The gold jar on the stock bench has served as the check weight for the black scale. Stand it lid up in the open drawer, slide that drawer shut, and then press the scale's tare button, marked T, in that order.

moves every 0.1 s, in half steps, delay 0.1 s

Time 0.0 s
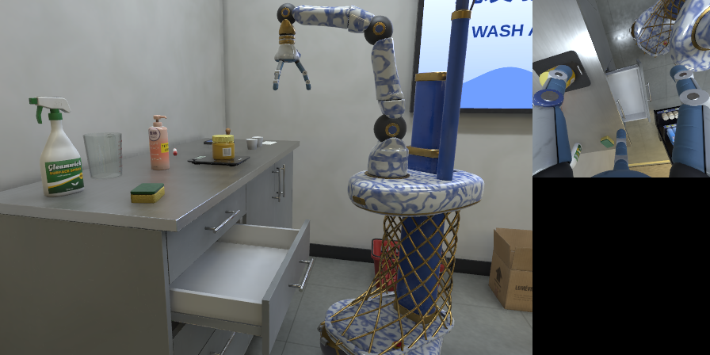C513 R518495611500600500549500413142t500418647i571541647m429541647e596449593

hold
R490506503t500505500i496498500m504498500
R475516508500498502500
R453528514500498504500t500504500i496498500m504498500
R435538520500496504500t500503500i497498500m503498500
R424548525501496506500t500502501i496498501m504498501
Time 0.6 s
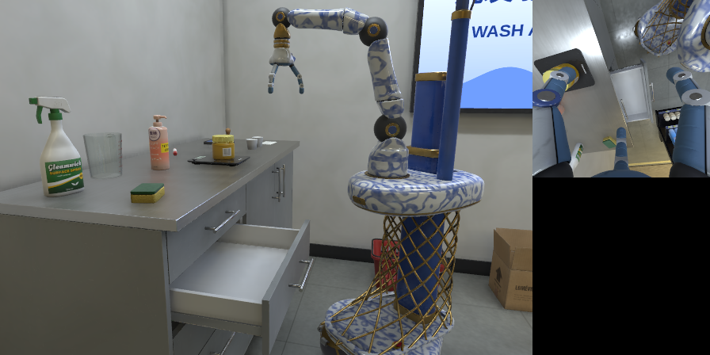C513 R507502615498600500551501414134t500425647i565538647m435538647e588451594

R416552527499496508500t500513503i482489504m518489504
R414552528499496508500t500501500i498499500m502499500
R412554528501496508500t500511501i486492501m514492501
R412554528501496508500t500495498i508505497m492505497
R412554528501494508500
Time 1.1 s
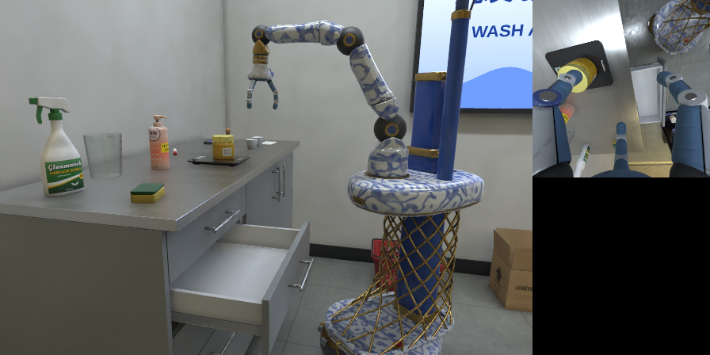C513 R487514621494600499554503416111t500433649i554531649m446531649e569459599

R412554528501494508500
R412554526499496508500
R418550525499496508500
R428544524501496508500
R443534517i501500500m499500500
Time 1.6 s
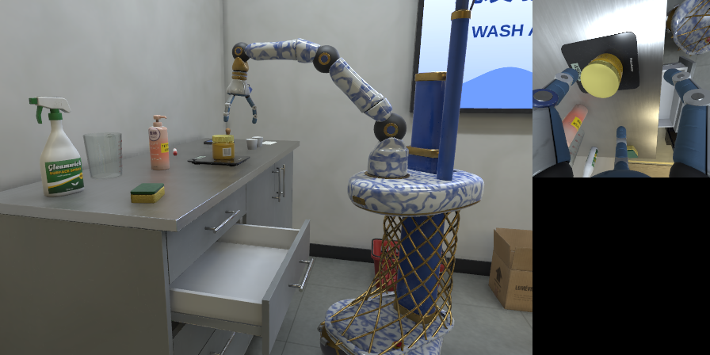C513 R466528628488599499558506418131t500426647i563537647m437537647e550474605

R461524511500498504500
R478512506
R490504503
R498500500
R500498500500500502500
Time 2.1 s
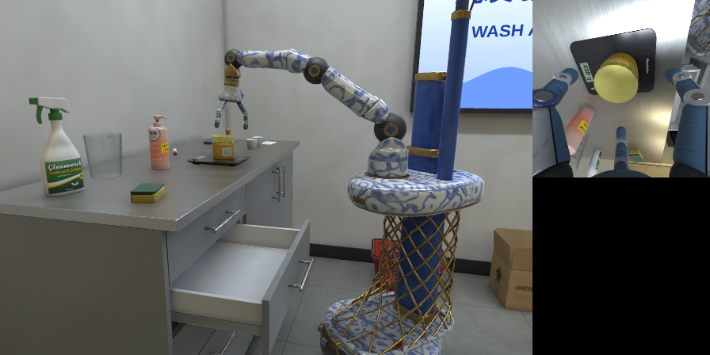C513 R460531629487599499558507419132t500426647i564537647m436537647e545481607

hold
hold
R500504500t500501500
R496516502t500506500i495497500m505497500
R490534503t500512500i490494500m510494500
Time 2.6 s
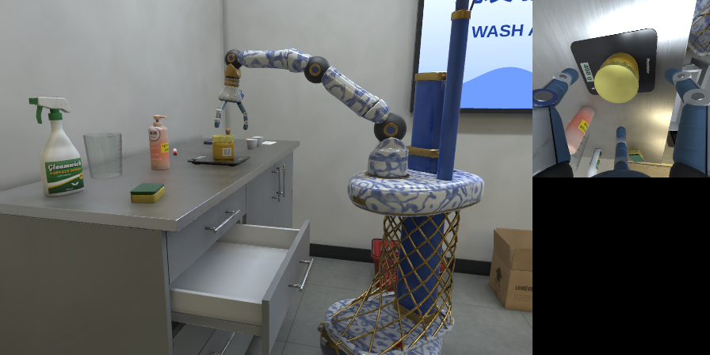C513 R459533630486599499558507419125t500430647i561535647m439535647e545480607

R484554501i490494500m510494500
R482568502t500507500i496498500m504498500
R486570501t500504500i496498500m504498500
R490564501t500500501i490494501m510494501
R494552501t500495500i498499500m502499500
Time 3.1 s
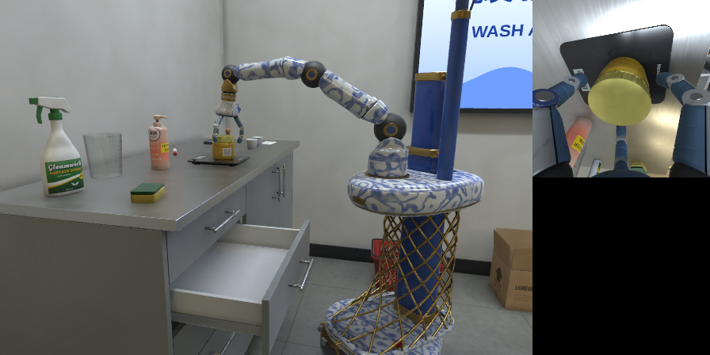C513 R456550630487599499558507419101t500439647i549528647m451528647e542485608

R498536500t500501500i500500499m500500499
R500518500t500509499i490494499m510494499
R500504500t500521499i476486497m524486497
Rt500500499i503502500m497502500
Rt500493500i509507500m491507500
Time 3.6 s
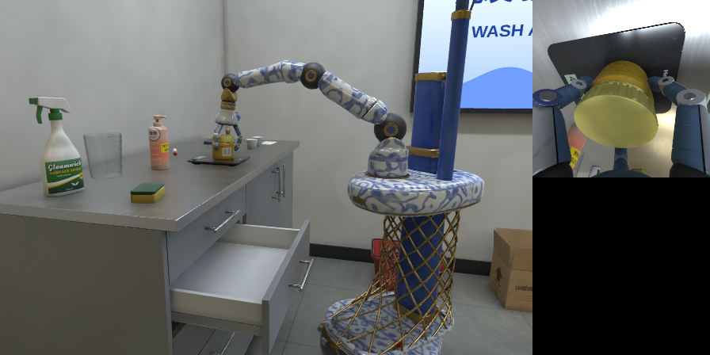C513 R456554630486599499558507419085t500448647i543524646m457523647e542485608

Rt500492500i510508500m489508500
Rt500497500i505503500m495503500
Rt500507500i496497500m504498500
Ri496497500m504498500
Ri496498500m504498500
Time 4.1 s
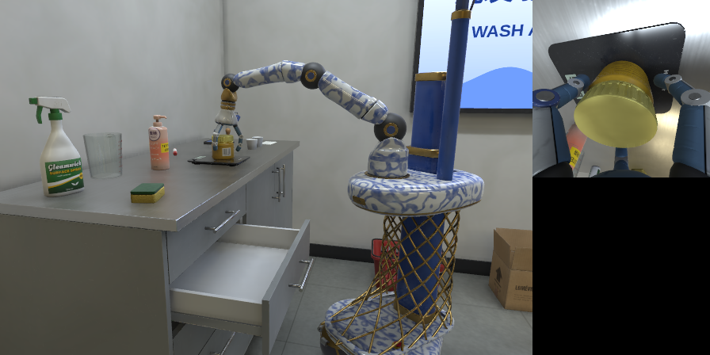C513 R456553630486599499558507419094t500447647i548528647m451528647e542485608

Rt500501500i496498500m504497500
Rt500495500i496498500m504497500
Ri496497500m504497500
Ri496497500m504498500
Ri496498500m504498500
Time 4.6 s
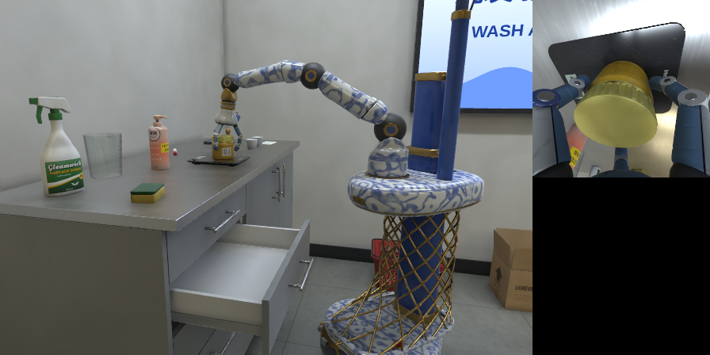C513 R456553630486599499558507419089t500443647i543525647m456525647e542485608

Ri496498500m504498500
Rt500506500i495497500m505497500
Rt500516499i483490497m517490497
Rt500527496i469483491m531483491
Rt500532493i460478484m540478484
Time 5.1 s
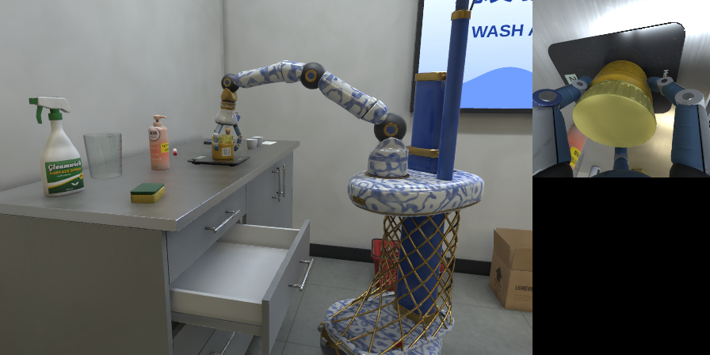C513 R456554630486599499558507419081t500448646i541523646m459523647e542485608

hold
R502490500
R504476500
R504458500
R506446501
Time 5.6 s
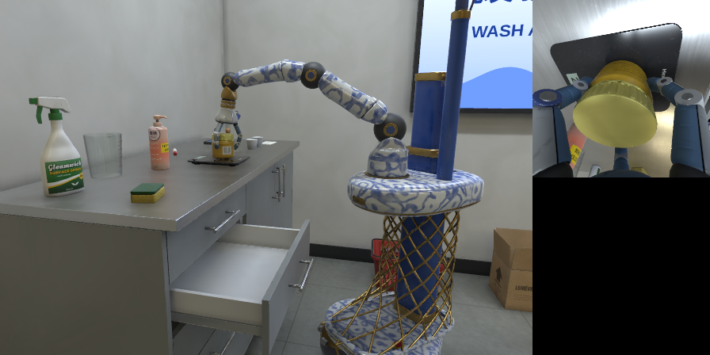C513 R456550630486599499558507419081t500449646i541523646m459523647e543484608

R506446501
R506456499
R506472499
R502486500
hold
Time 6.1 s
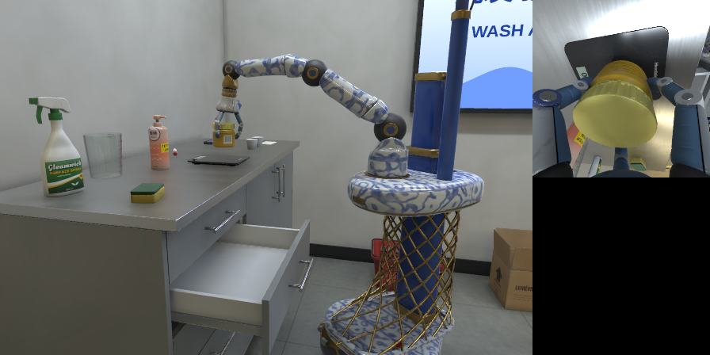C513 R457541630486599499558507419081t500449646i541523646m459523647e544483608

hold
hold
R515496485
R529496465500498500500
R547494442500494500500
R558496427500492500500
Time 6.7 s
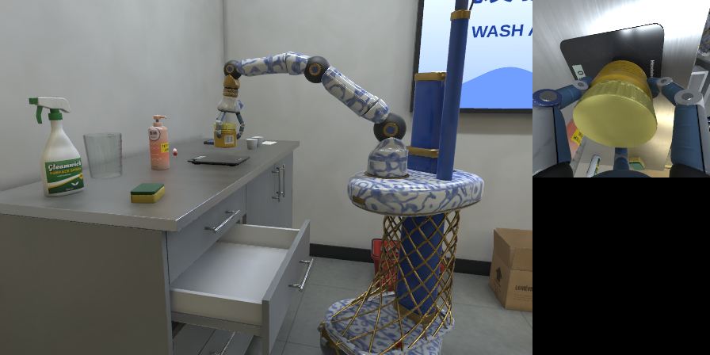C513 R462541624486599498560507420081t500449646i541523646m459523647e550475604

R567496418500492500500
R571496413500490498500
R573496411500490498500
R569496414500492498500i461480484
R569496414500492498500
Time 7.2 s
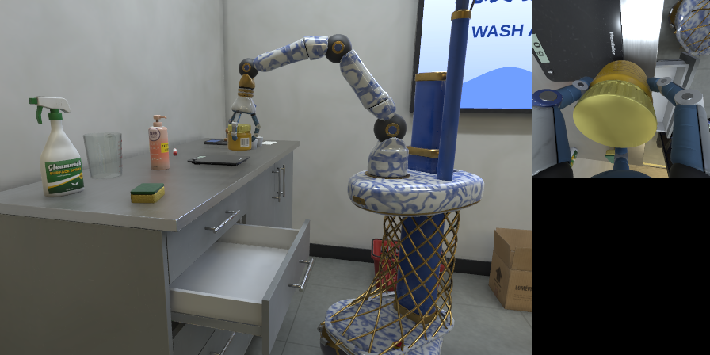C513 R478541604486599498565507425081t500449646i541523646m459523647e567459594

R569500412500490498500
R567510412500490498500
R564520410498492498500
R557534415498492498500
R549548417500492498500
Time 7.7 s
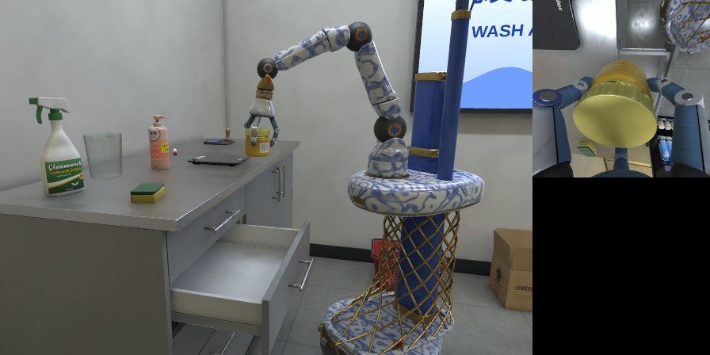C513 R497546578487599496571507430081t500449646i541523646m459523647e580453588

R538564424500492498500
R528576429
R517588440500496500500
R508592451500496500500e451524468
R500598458e443532467
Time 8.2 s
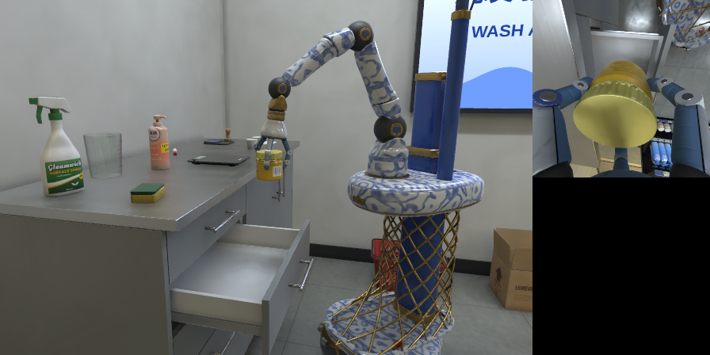C513 R503567561488599496575507434081t500449646i541523646m459523647e573456582

R495602462e437542467
R491602467e435548468
R491602469498498500500e435554466
R492604473e437558465
R494606478e439564467
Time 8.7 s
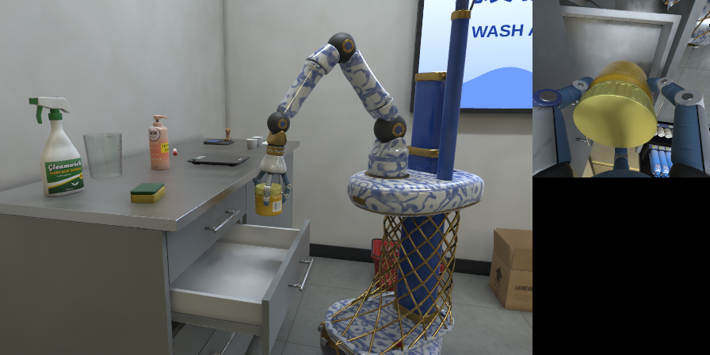C513 R502593552489599495576506435081t500449646i541523646m459523647e556470573

R495608484
R495602492
R498596498
R500582500
R500562500
